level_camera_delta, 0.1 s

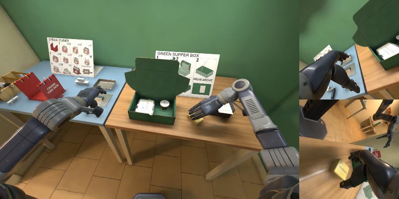R 283 533 411, -22 91 36, -85 0 -52, 83, tips 15 -2 125, 21 95 126, 4 95 126, -13 96 122, -28 97 106. L -232 407 380, 4 93 37, -8 38 -92, 96, tips 15 13 123, 21 -106 124, 4 -107 125, -12 -107 121, -28 -104 102. Base. Head 0 45. Camera 1458, 0 71 71, 100 0 0

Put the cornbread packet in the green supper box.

R498521502500500500500t500500500i500500500m500500500r500500500l500501500 L500500500t500500500i500500500m500500500r500500500l500500500
